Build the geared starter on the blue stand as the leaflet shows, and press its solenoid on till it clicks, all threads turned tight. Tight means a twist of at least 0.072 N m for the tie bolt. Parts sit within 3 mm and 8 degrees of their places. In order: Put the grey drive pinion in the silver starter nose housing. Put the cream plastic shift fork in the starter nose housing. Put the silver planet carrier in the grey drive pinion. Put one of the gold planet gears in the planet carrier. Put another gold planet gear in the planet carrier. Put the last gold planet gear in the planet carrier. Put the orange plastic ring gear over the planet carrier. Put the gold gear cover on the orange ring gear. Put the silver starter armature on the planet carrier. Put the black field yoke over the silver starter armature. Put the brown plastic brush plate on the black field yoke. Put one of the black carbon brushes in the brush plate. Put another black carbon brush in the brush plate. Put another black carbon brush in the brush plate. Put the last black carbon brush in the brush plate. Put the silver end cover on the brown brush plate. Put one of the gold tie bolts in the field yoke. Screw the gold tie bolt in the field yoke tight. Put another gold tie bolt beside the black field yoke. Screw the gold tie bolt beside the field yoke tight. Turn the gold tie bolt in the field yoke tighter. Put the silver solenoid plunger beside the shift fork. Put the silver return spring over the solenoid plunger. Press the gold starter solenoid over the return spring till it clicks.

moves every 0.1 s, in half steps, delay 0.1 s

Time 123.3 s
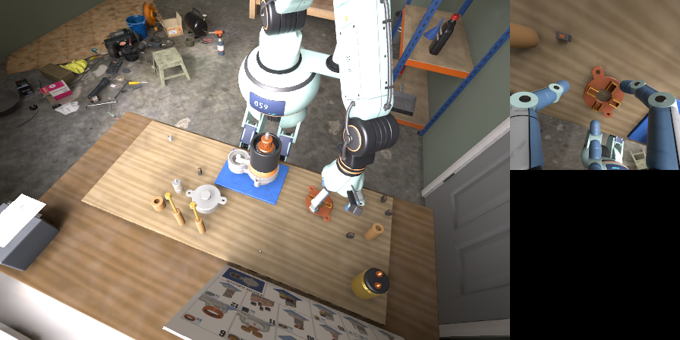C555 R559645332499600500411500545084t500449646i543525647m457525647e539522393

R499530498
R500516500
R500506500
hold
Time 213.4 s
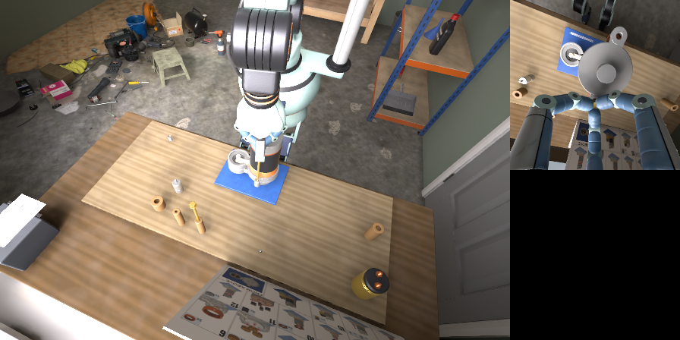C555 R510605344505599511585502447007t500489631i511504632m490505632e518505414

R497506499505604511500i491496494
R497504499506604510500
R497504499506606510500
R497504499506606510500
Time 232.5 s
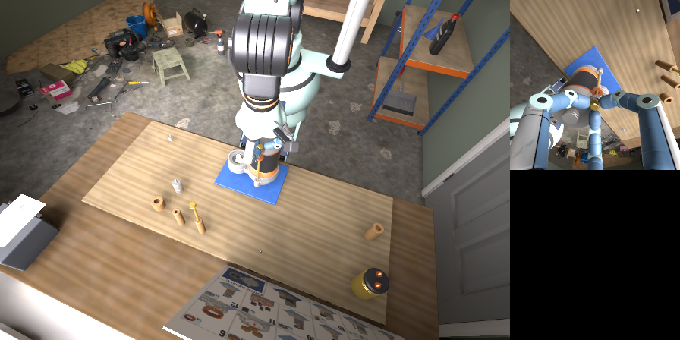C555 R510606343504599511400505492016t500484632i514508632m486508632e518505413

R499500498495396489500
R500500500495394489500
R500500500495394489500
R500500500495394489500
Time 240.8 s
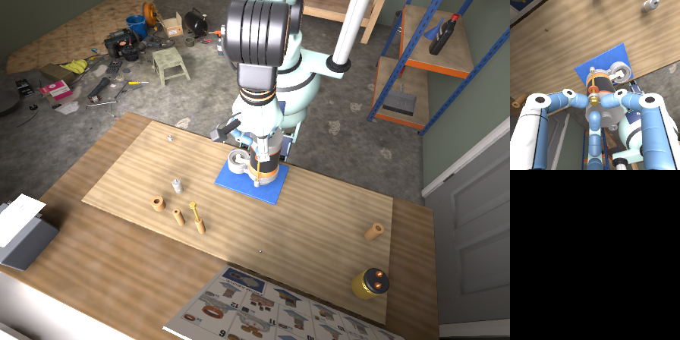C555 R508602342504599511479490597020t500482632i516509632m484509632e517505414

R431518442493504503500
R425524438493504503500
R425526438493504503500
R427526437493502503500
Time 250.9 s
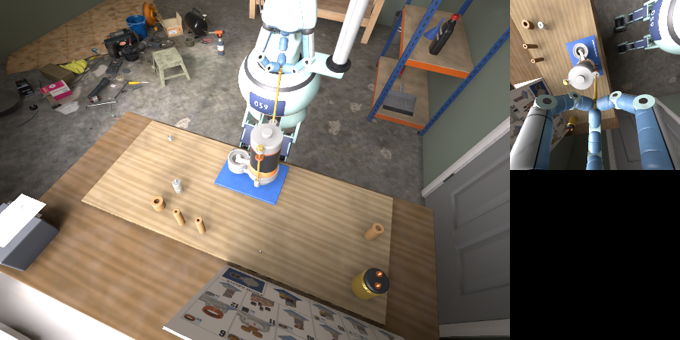C555 R518571366497600500591503541006t500489632i510506632m490506632e522492451

R498510501
R498510501
R500510500
R500510500
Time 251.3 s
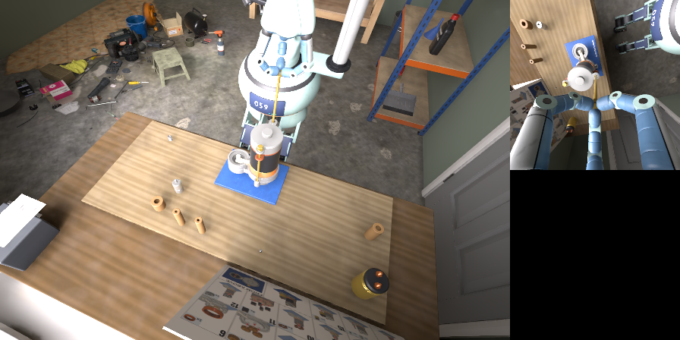C555 R518574366497600500591503541006t500489632i510506632m490506632e522492450

R500510500
R500510500
R500510500
R500510500
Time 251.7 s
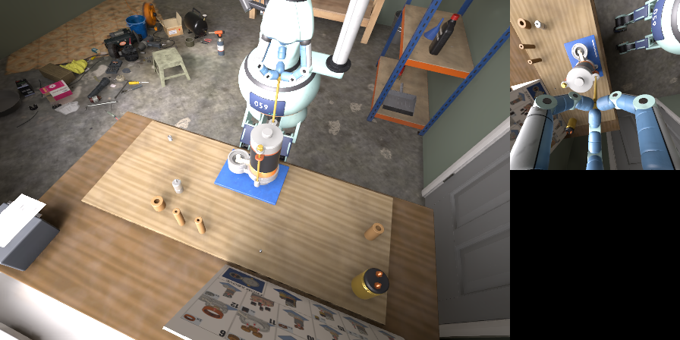C555 R518576366497600500591503541006t500489632i510506632m490506632e522492450

R500510500
R500510500
R500508500
hold
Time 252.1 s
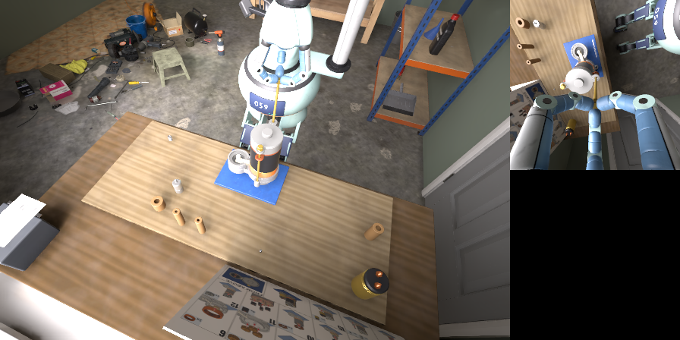C555 R518578366497600500591503541006t500489632i510506632m490506632e522492449

hold
hold
R500510500
R501520502
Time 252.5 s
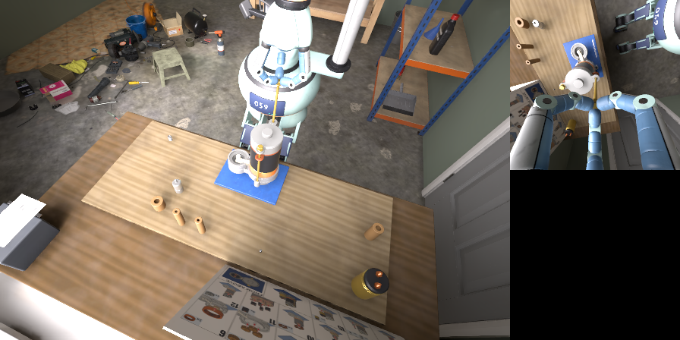C555 R518579366497600500591503541006t500489632i510506632m490506632e522492449

R500530500
R500538500
R500548500
R500552500
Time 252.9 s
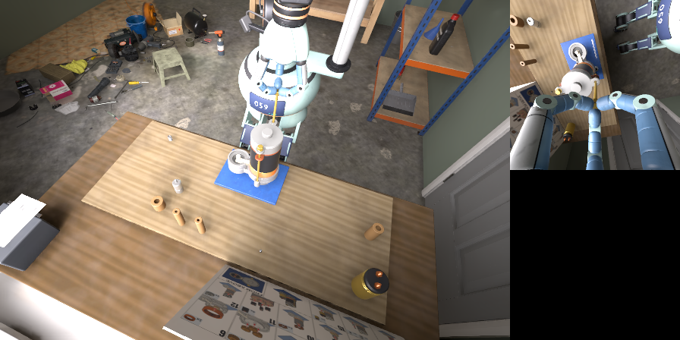C555 R518586366497600500591503541006t500489632i510506632m490506632e522492447

R500556500
R501554502m509496494
R501542502
R500530500
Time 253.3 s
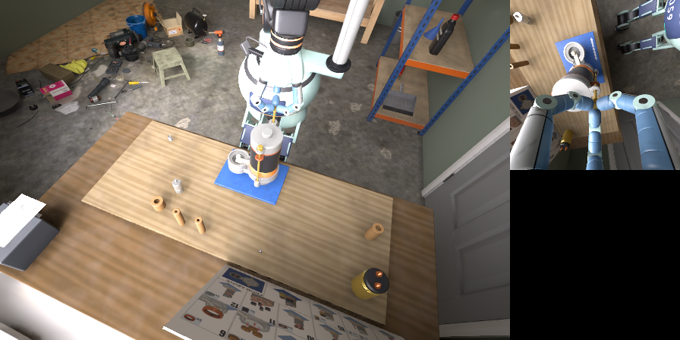C555 R518597366497600500591502541006t500489632i510506632m490506632e522493442

R500514500
hold
hold
hold
hold
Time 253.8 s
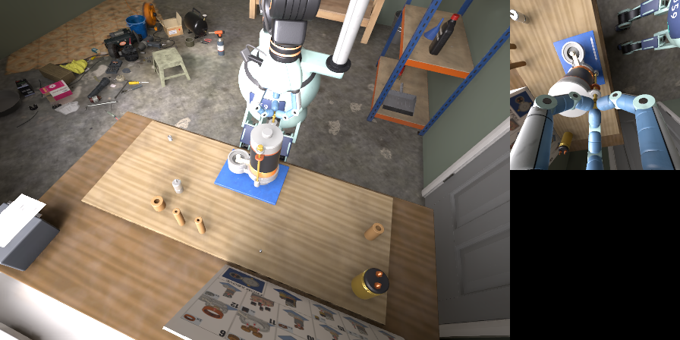C555 R518601366497600500591503541006t500489632i510506632m490506632e522494440

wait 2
R500502500
R500506500501500497500
R500510500
R500510500
R500510500
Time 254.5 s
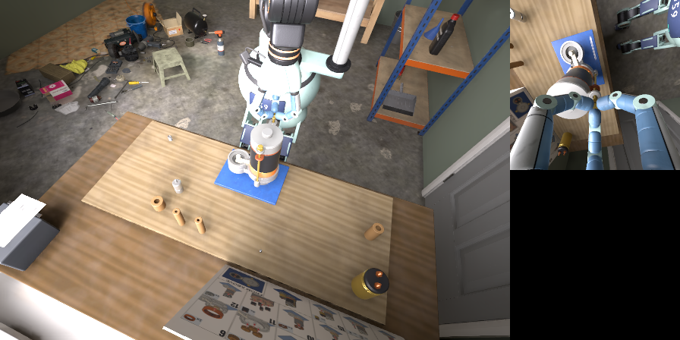C555 R518602366499600500591501541006t500489632i510506632m490506632e522494439

R500508500
R500508500
R500508500
R500506500
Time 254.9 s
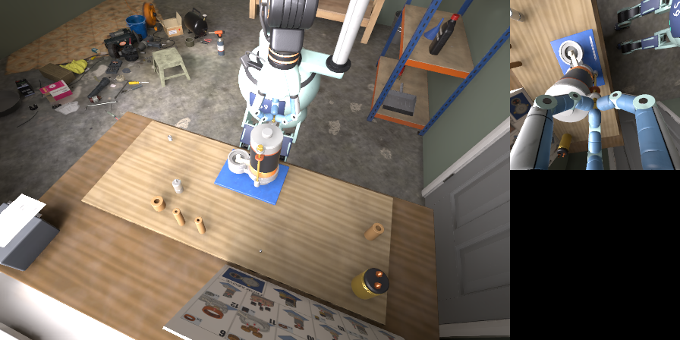C555 R518604366498600500591501541006t500489632i510506632m490506632e522494438

hold
hold
R500502500494500502500
R501502502488500503500
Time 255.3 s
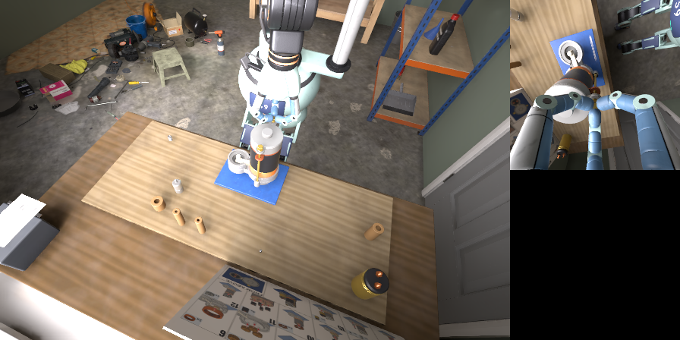C555 R518605366498600500591502541007t500489632i510506632m490506632e522494438

R501504502484500504500
R500504500484508502500
R500504500488544498500
R500504500494584492500
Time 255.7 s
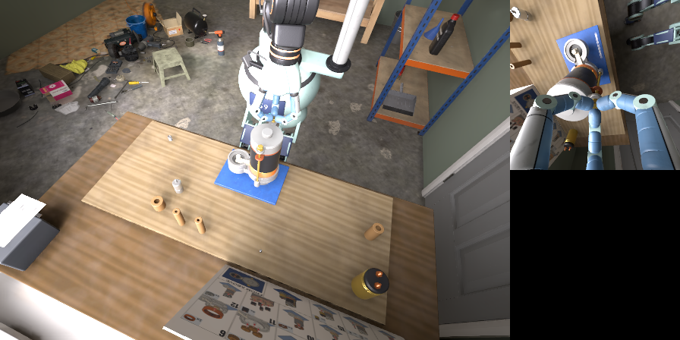C555 R518605366496599490592508539007t500489632i510506631m490506632e522493443

R502504499495604487500
R502504499495608487500
R499504498497608486500
R499504498497610486500
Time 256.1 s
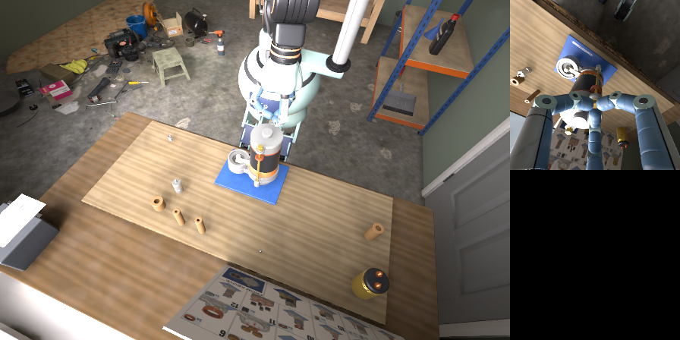C555 R518605366495599488592500461007t500489632i510505631m490506632e522493444

R501504497495608487500
R501504497495608487500
R501504497497608486500
R499504498497608486500
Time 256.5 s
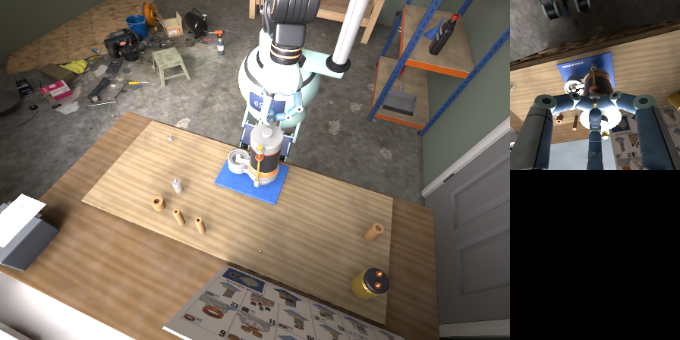C555 R518605366495599488544492411007t500489631i510506632m490506632e522493444

R499504498495608487500
R499504498495608487500
R499504498495608487500
R499504498495608487500
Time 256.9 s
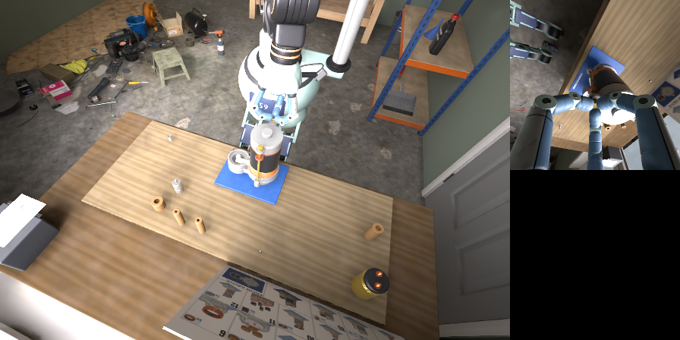C555 R518605366495599489456488411007t500489631i510505632m490506632e522493444

R499504498495608487500
R499504498495608487500
R499502498495608487500
R499502498495608487500
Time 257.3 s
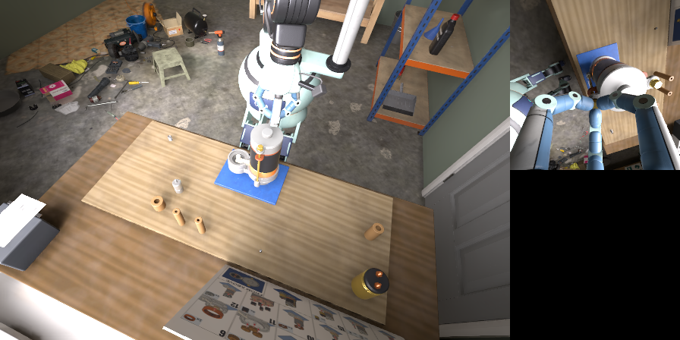C555 R518605366495599489405492470007t500489632i510505632m490506631e522493444

R499504498495610487500
R499504498495610487500
R499502498495608487500
R499502498495608487500
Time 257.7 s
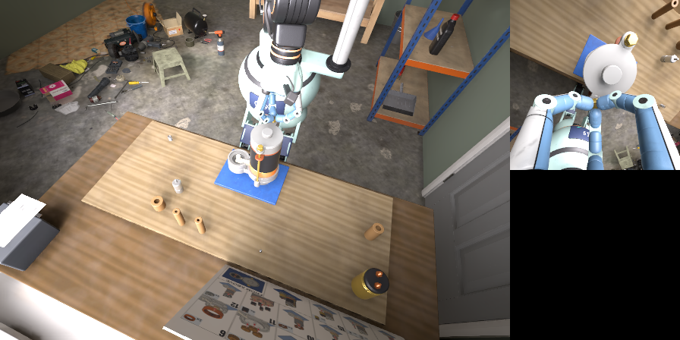C555 R518605366495599489413501549007t500489632i510505632m490506631e522493444

R499504498495606487500
R499504498495602487500t500507495i490495492m508495495
R499502498497564493500
hold
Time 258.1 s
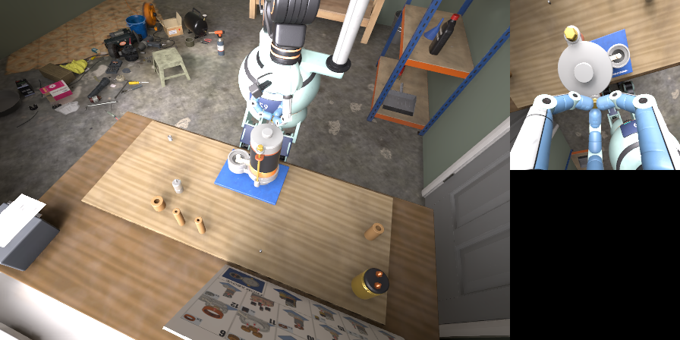C555 R518605366495599488469510595007t500489632i510505632m490506631e522493444

hold
hold
R499498498
R499496498
hold
R500496500
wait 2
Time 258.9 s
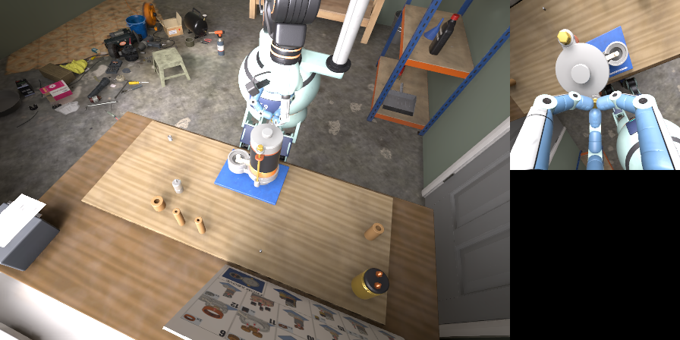C555 R518605366495599489473510596006t500489632i510505632m490506632e522493444

hold
R500502500t500504497i495497496m504497497
R500506500500494500500t500500499i499500500m501500500
R500506500502456504500t500498500i502501500m498501500
R500506500504416509500t500495500i504502500m496502500
R500504500505396513500
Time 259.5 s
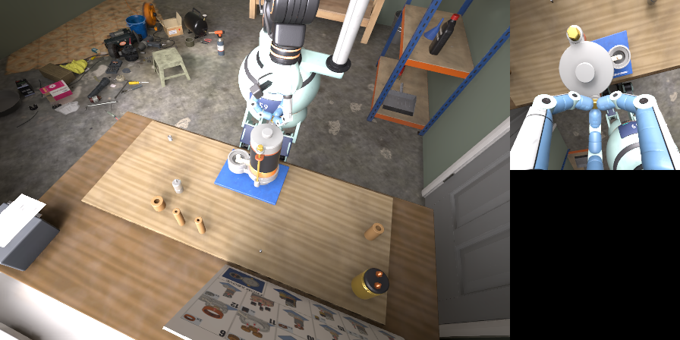C555 R518605366496599488460509591007t500489632i510506631m490506632e522493444

R500502500505394513500
R500500500505394513500
R500500500505394513500i500501501
R500500500505394513500t500499501i500501501m500500501
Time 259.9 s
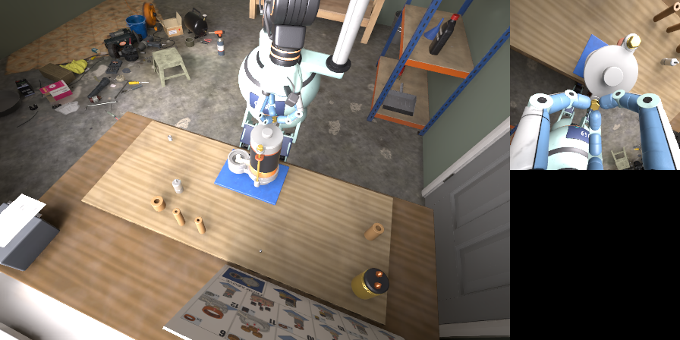C555 R518606366495599489404499527016t500484632i514507632m486508632e522493443

R500500500505394511500
R500500500505394511500
R500500500503394514500
R500500500503394514500
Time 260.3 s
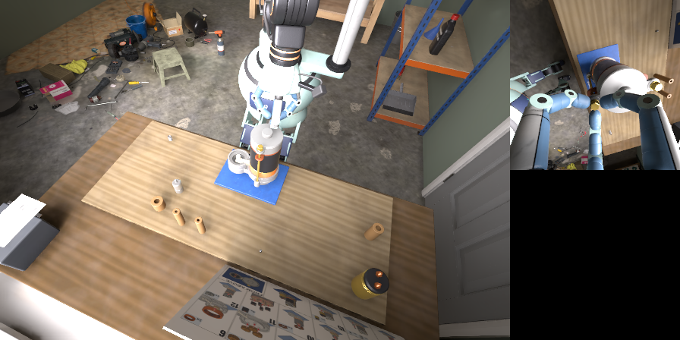C555 R518606365496599489414490449017t500483633i514508632m486508633e522493443

R500500500505394513500
R500500500505394513500
R500502500505394513500
R500500500505396511500
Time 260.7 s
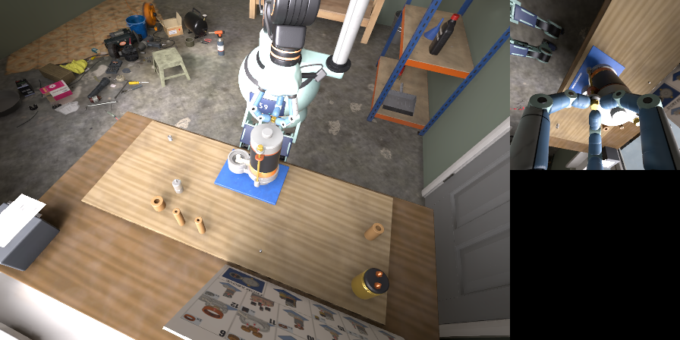C555 R518606365495599488468488406016t500483633i514508632m486508633e522493443

R500500500505394513500
R500500500505394513500
R500500500505394513500
R500500500505396511500
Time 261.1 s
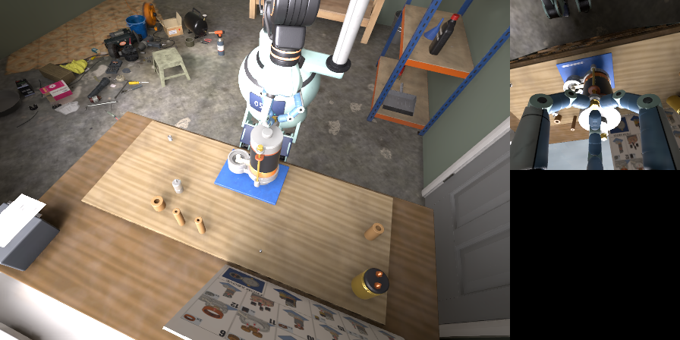C555 R518606366495599489555493417016t500483633i514508632m486508633e522493443

R500500500505394511500
R500500500503392514500
R500500500503394514500
R500500500505394513500
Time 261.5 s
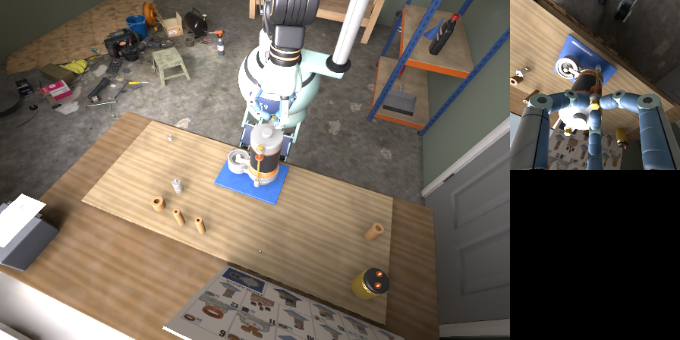C555 R518606365496599489598502482016t500483633i514508632m486508633e522493443

R500500500505394513500
R500500500503394514500
R500500500503402512500
R500500500503440507500
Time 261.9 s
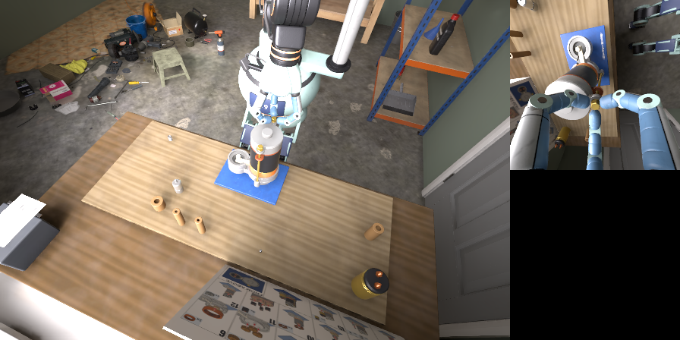C555 R518606365495599489581510557016t500483633i514508632m486508633e522493443

R500500500501480502500
R500500500500496500500
hold
hold
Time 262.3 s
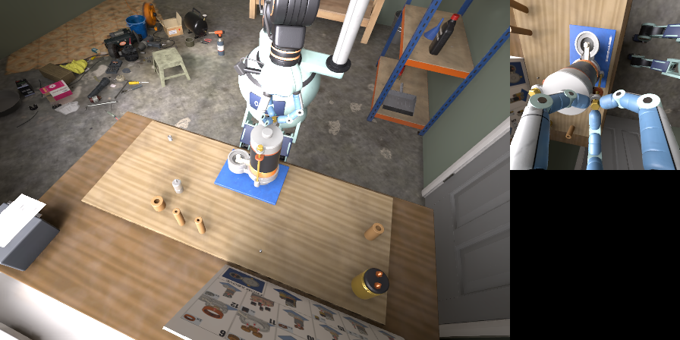C555 R518606365496599489569511571016t500483633i514508632m486508633e522493443

Rt500505500i496497500m505497500
hold
Rt500505500i496497500
Rt500505500i499500500m501500500
Rt500502498i496498497m504497497
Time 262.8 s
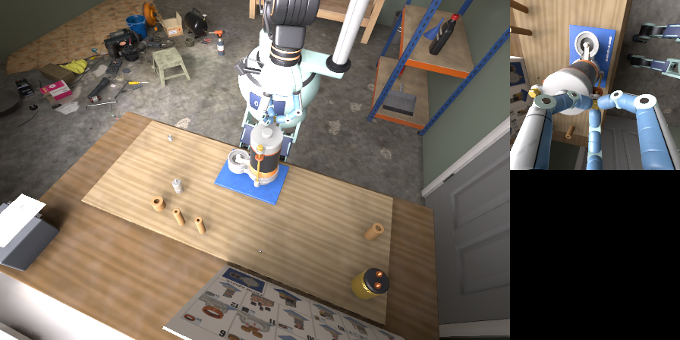C555 R518606366495599489570511571010t500487633i512507633m489506633e522493443

Rt500505495i492495493m509495493
R501502502t500507494i489493491m512493490
Rt500504497i492496495m508495494
R498500501499508498500
R498500501498544494500i493496495m508496495
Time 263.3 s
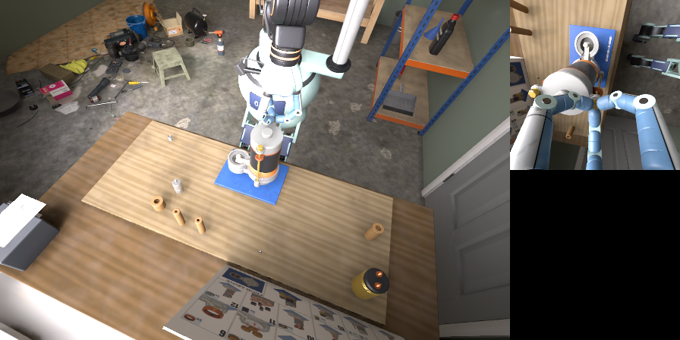C555 R518606366495599489570511571007t500489632i510506632m490505632e522493443

R498500501496584491500
R498500501497604488500t500504497i492495494m509496493
R499500503497606486500t500505497i491494493m510495492
R500500500495606487500t500506496i490494492m511495491
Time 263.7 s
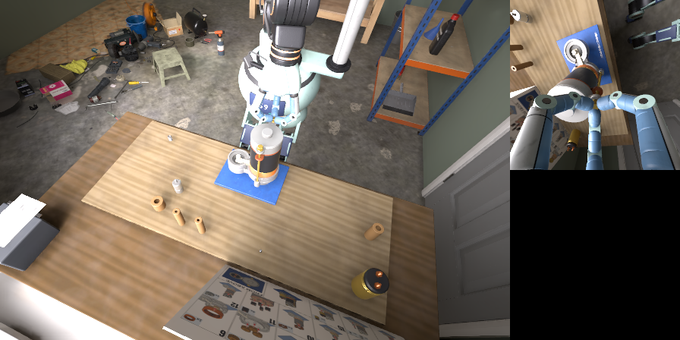C555 R518606366495599489596508526007t500489631i510506632m490505633e522493443

R500500500495606487500t500506497
R500500500495606487500m511495492
R500502500497606486500
R500502500497606486500
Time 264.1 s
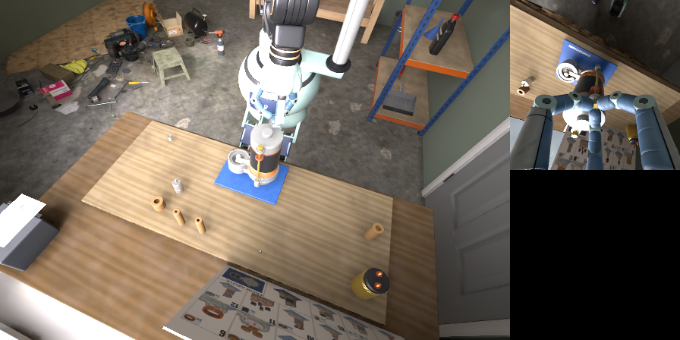C555 R518605366495599488586498449007t500489631i510506632m490506632e522493444

R500502500495606487500
R500502500495606487500
R500502500497606486500
R500502500497606486500
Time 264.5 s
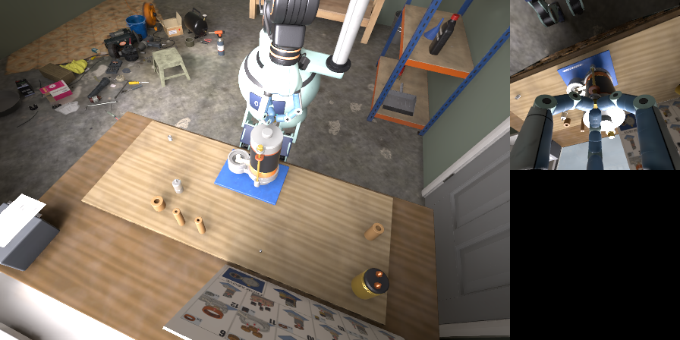C555 R518605366495599488522490403007t500489631i510506632m491506632e522493444

R500502500495606487500
R500502500495606487500
R500502500495604487500
R499502498495606487500
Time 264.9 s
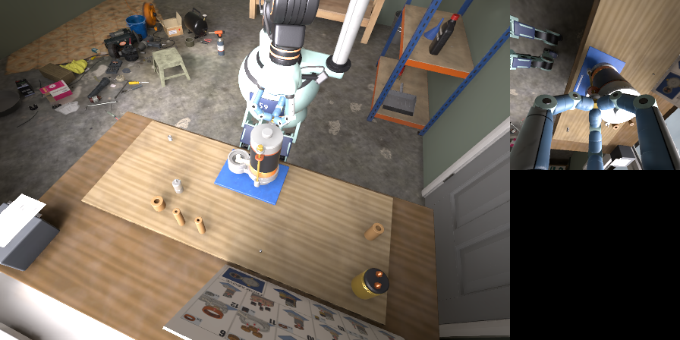C555 R518605366496599489445488417006t500489632i510506632m491506632e522493444

R499502498497606486500
R499502498497606486500
R499502498495604489500
R499502498495604489500
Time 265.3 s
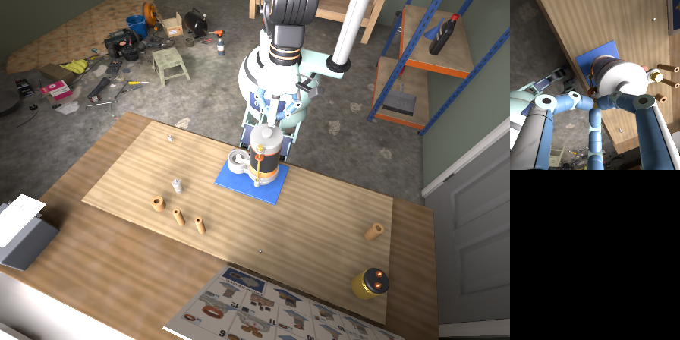C555 R518605366496599489402494482006t500489632i511505632m491505632e522493443

R499502498495606487500
R499502498495606487500
R499502498495608487500
R499502498495608487500
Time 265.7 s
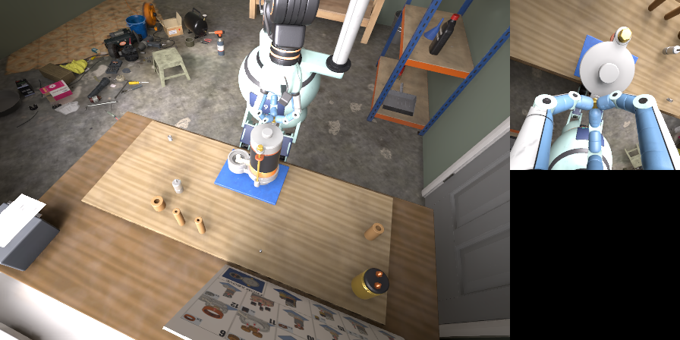C555 R518605366496599489418503557006t500489633i510505632m491505632e522493444

R497502499495600489500
R497502499497560493500
R497502499499522498500t500507495m510496494
hold
